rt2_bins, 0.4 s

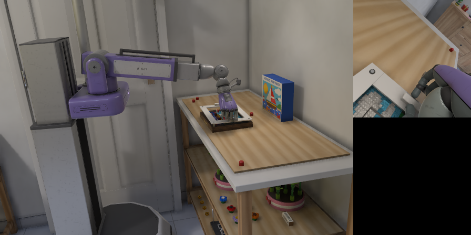R 635 -82 48, -2 18 -98, 19 -97 -18, 0, tips 19 33 104, 19 61 104, 7 33 70, -8 29 64, -17 31 56. Base. Camera 384 -1516 582, 0 95 -33, 100 -3 -8

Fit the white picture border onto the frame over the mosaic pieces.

0 127 128 127 128 128 128 255 128 128 128 128 128 128 128 128 128 128 128 128 128 128 128 128 128 128
